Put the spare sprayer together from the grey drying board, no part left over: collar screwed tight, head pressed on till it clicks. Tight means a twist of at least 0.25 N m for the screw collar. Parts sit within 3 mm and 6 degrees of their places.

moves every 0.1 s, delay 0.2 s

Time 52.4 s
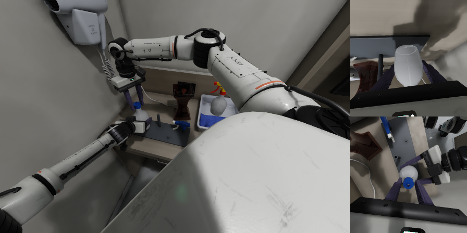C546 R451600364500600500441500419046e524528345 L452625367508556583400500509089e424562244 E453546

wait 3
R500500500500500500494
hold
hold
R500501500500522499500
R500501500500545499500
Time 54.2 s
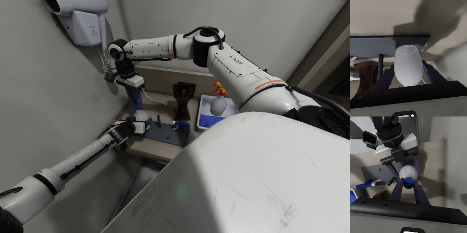C546 R451601364500600500421500562034e523526345 L452626367508556582400501509089e424562245 E453546

R499501500499553501500e501495499
R499501500499553501500
R499501500500554501500
R499501500500554501500
R499501500500553501500
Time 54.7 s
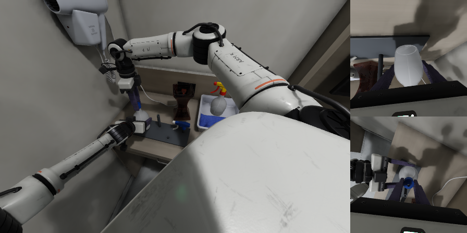C546 R451600364500600500510500599034e523524344 L452626367508556582400501509089e424562245 E453546

R499501501500553501500
R499501501500553501500
R499501501500553501500
R499501501500553501500e500494499
R499501501500554501500
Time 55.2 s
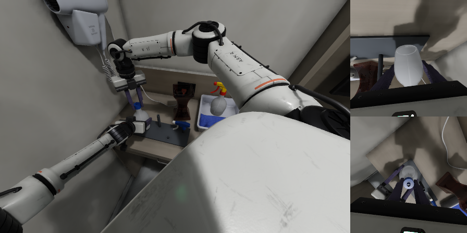C546 R451600364501600500590499544034e523523344 L452626367508556582400500509089e424562245 E453546

R499500501500554501500
R499500501500554501500
R500500501500554500500
R500500501501554500500
R500500500501554500500
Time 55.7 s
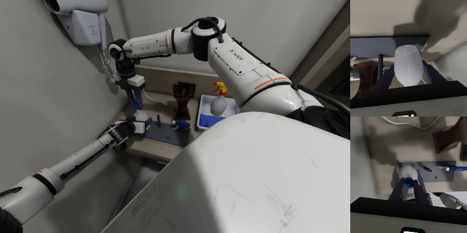C546 R451601364500600499585499447034e522521344 L452626367508556582400500509090e424562244 E453546

R500500500501550500500e499493498
R499500500500532500500
hold
R500500501500504500500
hold
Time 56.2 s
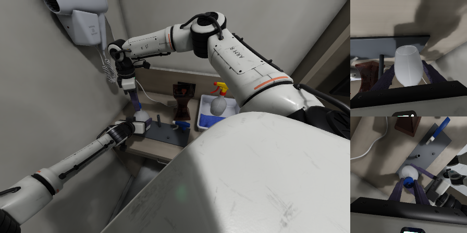C546 R451601364500600500525500403033e522518343 L452626367509556582401501511089e424562244 E453546

R501500501500502500521
hold
hold
R500500500
hold
